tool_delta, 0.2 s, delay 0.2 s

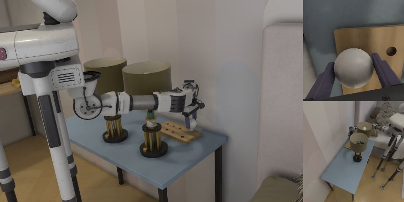R 162 730 1526, 0 100 1, -61 1 -79, 61. Base. Camera 802, -3 35 94, 100 8 0

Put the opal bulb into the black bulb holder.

R500500495500500500493
